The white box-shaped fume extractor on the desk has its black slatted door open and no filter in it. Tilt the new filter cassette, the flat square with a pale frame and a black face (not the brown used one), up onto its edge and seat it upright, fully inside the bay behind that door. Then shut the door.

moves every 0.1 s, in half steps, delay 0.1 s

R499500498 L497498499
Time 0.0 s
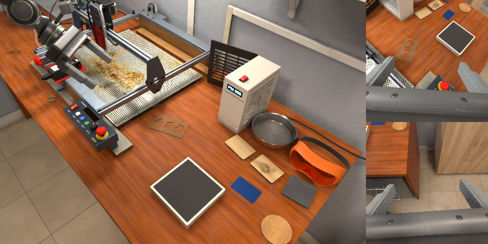C547 R511623218553568550572495431110e410598187 L448611397573567487486496401110e369515422

L499498498
L502500499501502497500
R496498497 L509502500503504496500
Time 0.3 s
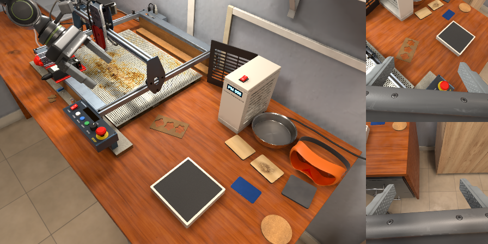C547 R512623218553568550572495431110e410598187 L449611397573567487486496401110e369516422

L513506500504508495500
L521512501503510494500
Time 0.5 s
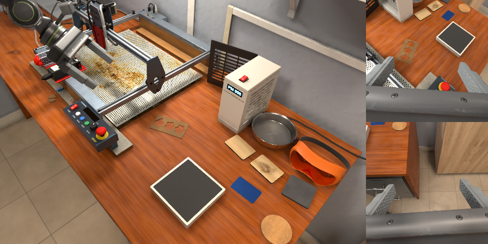C547 R511622218553568550572495431110e410598187 L450612397574566486484498401110e367519421

L526518502505510493500
L531526500507512492500
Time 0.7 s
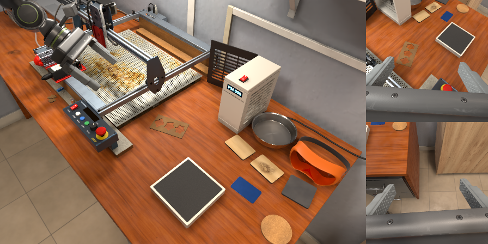C547 R511622218553568550572495431110e410598187 L453614398575565484480499402110e364526419

L538534499508514494500
L541544497509514495500
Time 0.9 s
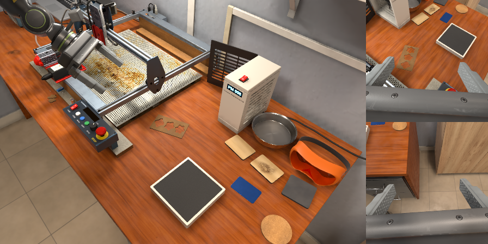C547 R511622218553568550572495431110e410598187 L457617398576563482475503403110e362536416

L547554491511512499500
L553562484511512503500
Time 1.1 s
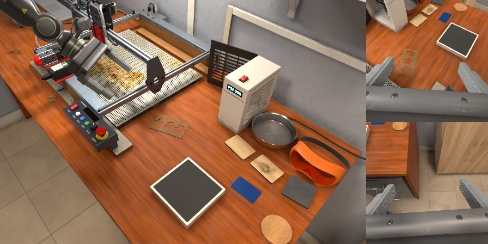C547 R511622218553568550572495431110e410598187 L462623397576562480470507405110e362549412

L559570478510512506500
L564576467509510509500
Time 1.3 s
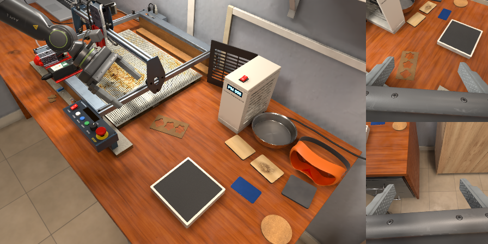C547 R511622218553568550572495431110e410598187 L468630395574564480465510407110e366562406

L571580454507510514500
L573576442507510517500
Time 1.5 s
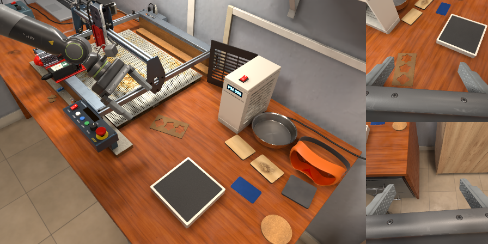C547 R511622218553568550572495431110e410598187 L476639391571568479462512408110e373576399

L575570427505510518500
L574560417503510519500
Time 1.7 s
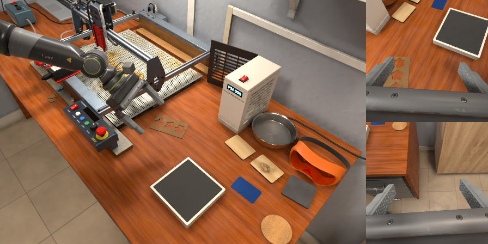C547 R511623218553568550572495431110e410598187 L485648384565572478457511410110e382587390

L571550411501512520500
L565538408501512520500
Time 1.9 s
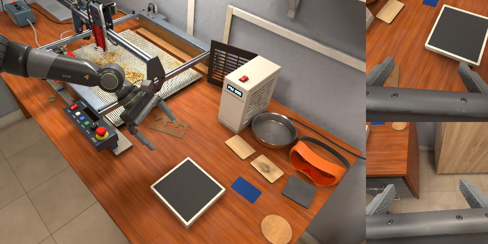C547 R512623218553568550572495431110e410598187 L493655374559577476453508412110e393595381

L558526409503512519500
L549516416502512517500
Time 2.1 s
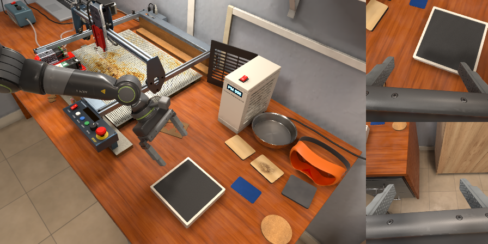C547 R511623218553568550572495431110e410598187 L500659364552581473448505415110e403600373

L540508425501510515500
R498498501 L529502440502508512500
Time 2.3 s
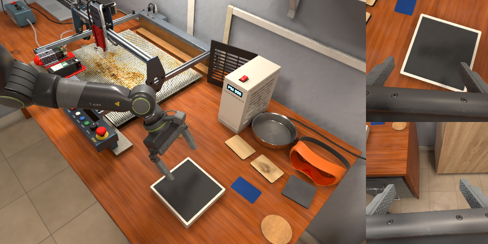C547 R511623218553568550572495431110e410598187 L506660354545585472444502417110e410602366

L520500456502506508500
L509498475500504504500
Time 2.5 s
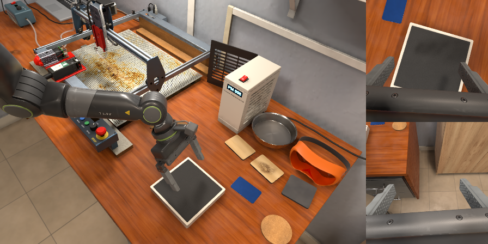C547 R512623218553568550572495431110e410598187 L509661348541587472442501419110e415602362

L503498489
hold
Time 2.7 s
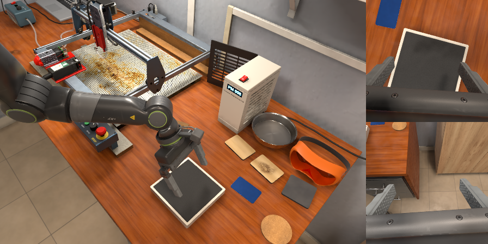C547 R512623218553568550572495431110e410598187 L510661346539587471441500419110e416603361

hold
hold
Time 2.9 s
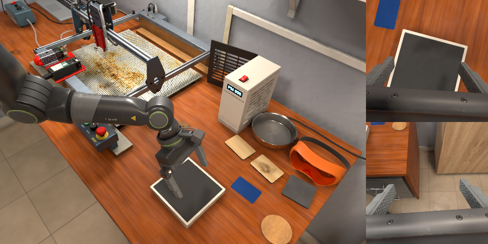C547 R511623218553568550572495431110e410598187 L510661346539587471441500419110e416603361

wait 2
L496498502
hold
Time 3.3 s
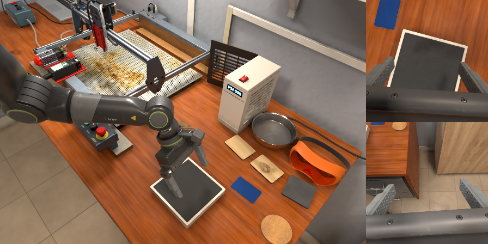C547 R512623218553568550572495431110e410598187 L510661346539587471441500419110e416603361

hold
hold
L496508500500500500460
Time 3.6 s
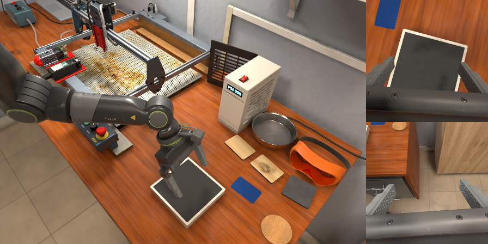C547 R512623218553568550572495431110e410598187 L510661346539587471441500419110e416603361

L496520500
L496534500
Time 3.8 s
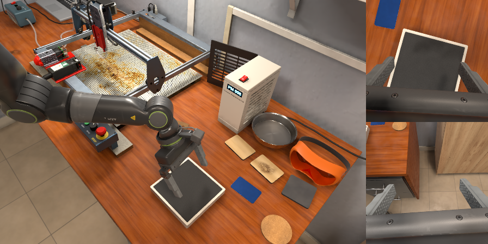C547 R512623218553568550572495431110e410598187 L509662346539587471441500419110e416603361

L498544501
L498542501
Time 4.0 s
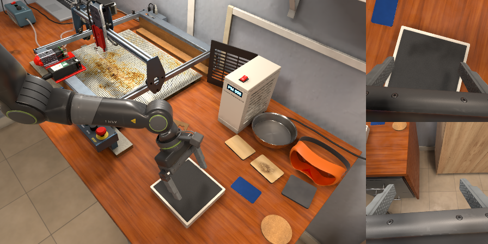C547 R512623218553568550572495431110e410598187 L509667346539587471441500419109e417603360

L496532500
L484518495
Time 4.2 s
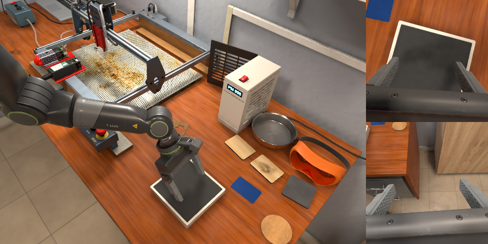C547 R512623218553568550572495431110e410598187 L509671346539587471441500419080e417603359

L468508490
L444508484
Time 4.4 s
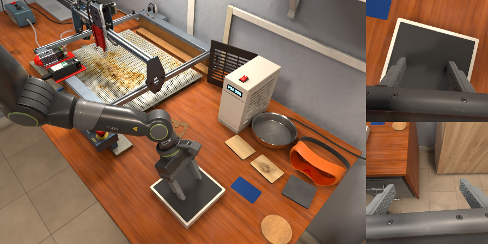C547 R512623218553568550572495431110e410598187 L508672345540587471441500419070e414603358

L425510478501502502500
L415510475
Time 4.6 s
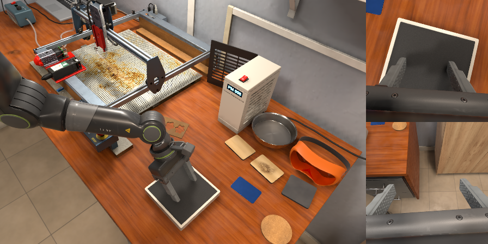C547 R511623218553568550572495431110e410598187 L502672343540587471441500419070e407604357

L410510475
L410510475
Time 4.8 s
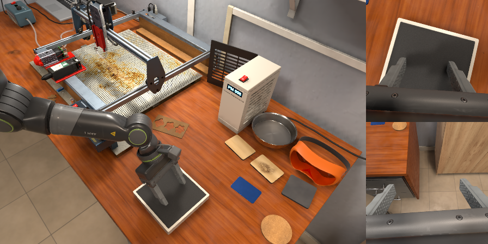C547 R511623218553568550572495431110e410598187 L493672340540587471440500420070e398605354

L412510474
L412510474
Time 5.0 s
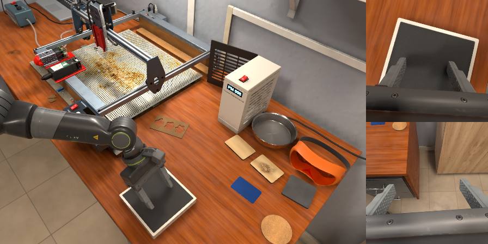C547 R511623218553568550572495431110e410598187 L481672337540587471440500420070e389604351

L415510475
L424508479
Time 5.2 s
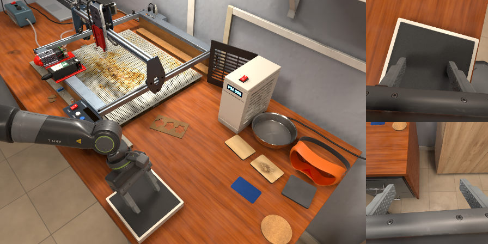C547 R511623218553568550572495431110e410598187 L475672335540587471440500420070e381603347

L437508483
L459502490
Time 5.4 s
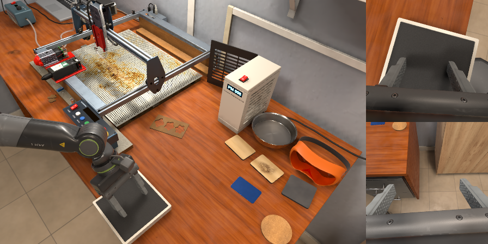C547 R511623218553568550572495431110e410598187 L468672332540587471440500420070e375601343

L476492497
L490476498
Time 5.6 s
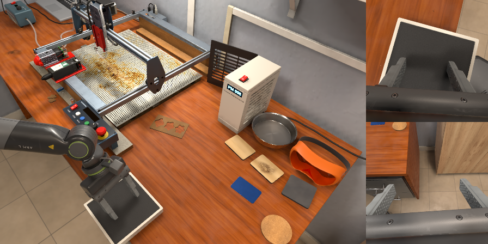C547 R511623218553568550572495431110e410598187 L464672332539587471440500420070e373601342

L496462500
L497464499
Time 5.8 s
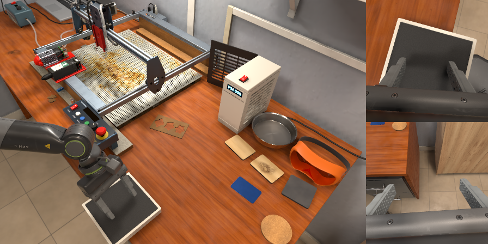C547 R512623218553568550572495431110e410598187 L463668331539587471440500420070e372600342

L498476501
L498488501
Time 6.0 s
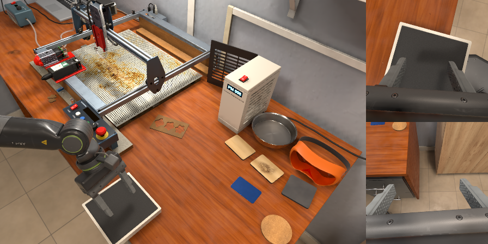C547 R511623218553568550572495431110e410598187 L463664331539587471440500420070e371600342

hold
hold
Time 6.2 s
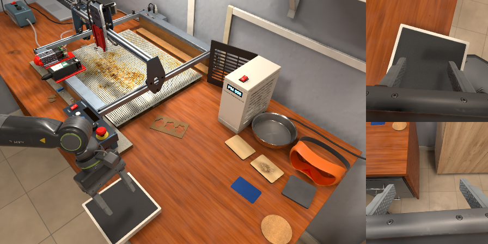C547 R511623218553568550572495431110e410598187 L463664331539587471440500420070e371600342

hold
L496498500496496500500
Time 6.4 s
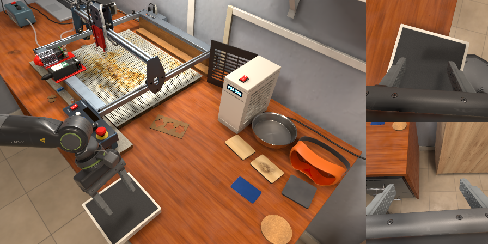C547 R512623218553568550572495431110e410598187 L463664331539588471440500420070e371600342

L493496499491492500500
L487496500485486501500
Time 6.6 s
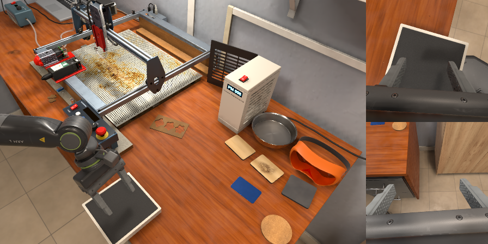C547 R512623218553568550572495431110e410598187 L463664331539587469442497418070e370600343

L482496500479480502500
L479496499475476504500
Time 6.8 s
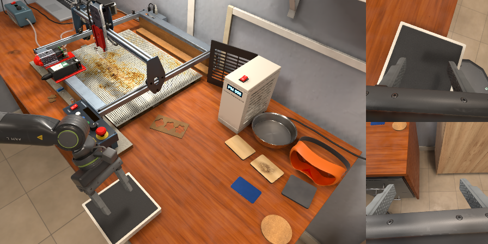C547 R512623218553568550572495431110e410598187 L461663331541584466449490415070e368599344

L479494499473476505500
L479494499472476503500
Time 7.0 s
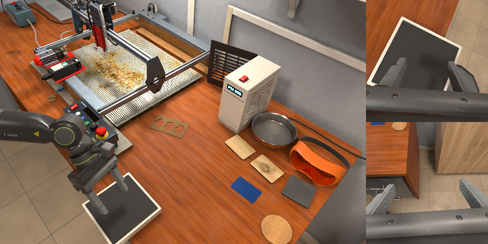C547 R511623218553568550572495431110e410598187 L458662331543581460460478411070e365597346

L479494499472474503500
L479494499473474505500
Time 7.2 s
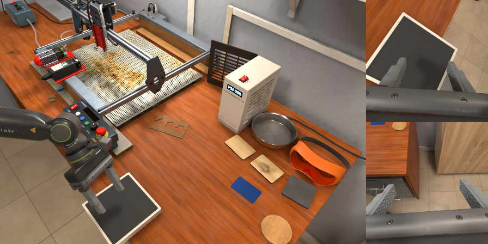C547 R511623218553568550572495431110e410598187 L456662331547577456469468410070e363596348

L479492499473476505500
L479492499472476503500
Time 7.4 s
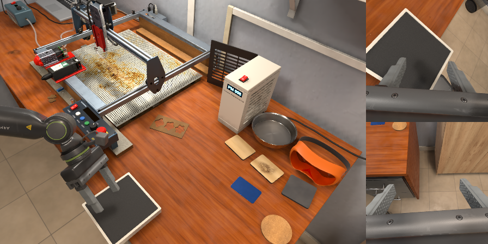C547 R511623218553568550572495431110e410598187 L455661331548574454476460411070e360594350

L479494499472476503500
L479494499472476503500
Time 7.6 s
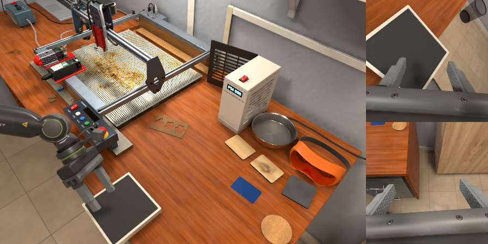C547 R512623218553568550572495431110e410598187 L452661330552570451485451414070e358593351

L480494501472476503500
L479494502473474505500
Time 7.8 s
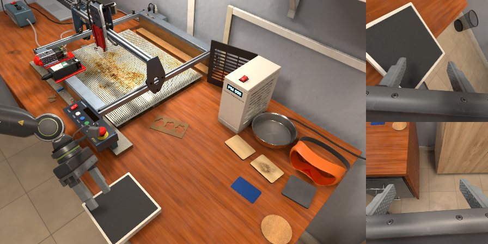C547 R512623218553568550572495431110e410598187 L450660330556565449494442419070e355591351

L480492501473474505500
L479492499472476503500
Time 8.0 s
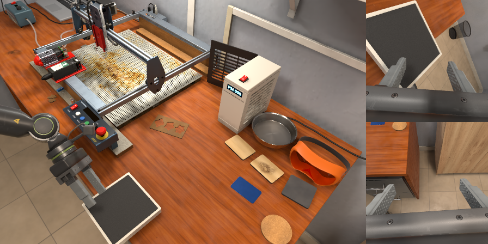C547 R512623218553568550572495431110e410598187 L448659331560561448503433425070e353590351

L480494501474476502500
L480494501475476504500
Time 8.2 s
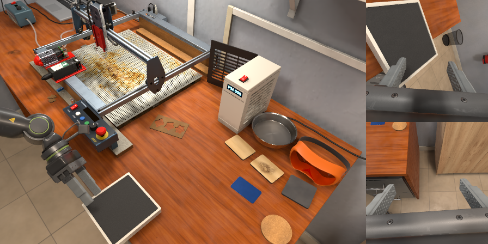C547 R512623218553568550572495431110e410598187 L446659331564557448510426433070e350588350

L480494501473476505500
L479494502472476503500
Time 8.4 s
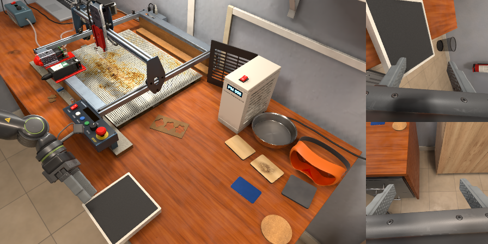C547 R512623218553568550572495431110e410598187 L444658331569551448520419445070e348587349

L481492503472474503500
L479494504473474505500
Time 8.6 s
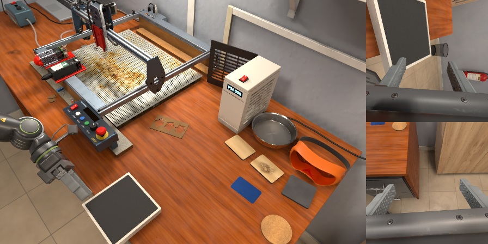C547 R512623218553568550572495431110e410598187 L442657331573547450526414456070e346586348

L481494503472476503500
L482500505474476502500
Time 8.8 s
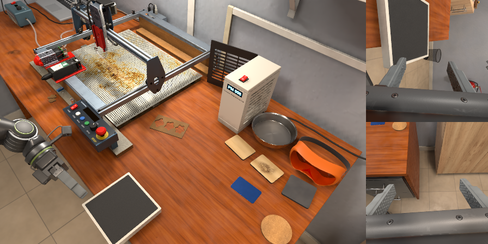C547 R511623218553568550572495431110e410598187 L440657331576544452530411465070e345584347

L483508507475476504500
L484518508473476505500
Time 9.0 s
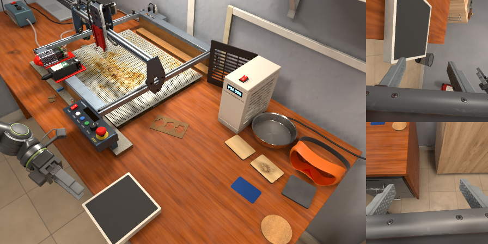C547 R512623218553568550572495431110e411598187 L438657332580541455534409477070e344584345

L487526509472476503500
L487530509472474503500
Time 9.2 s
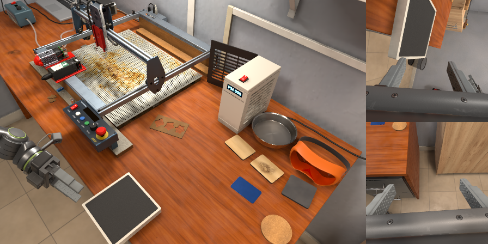C547 R512623218553568550572495431110e411598187 L437660333583537459537408490070e345585345

L487530509473474505500
L486532512473476505500
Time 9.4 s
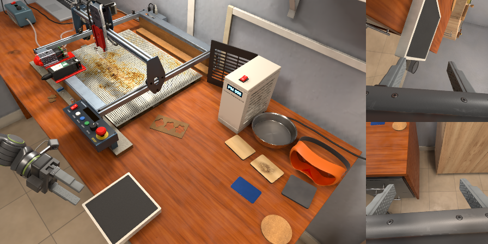C547 R512623218553568550572495431110e411598187 L436664334586535464539408504070e346586343

L488532511475476504500
L488532511475476504500
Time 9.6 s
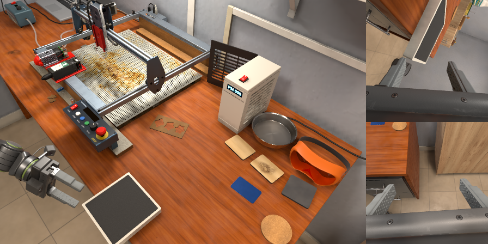C547 R512623218553568550572495431110e411598187 L434667335589533468539410517070e349588343

L487528509477478503500
L490520507483484502500
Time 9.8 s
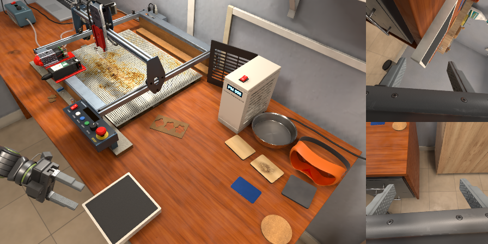C547 R512623218553568550572495431110e411598187 L433671336591531474538413530070e351589342

L494514505488490502500
hold
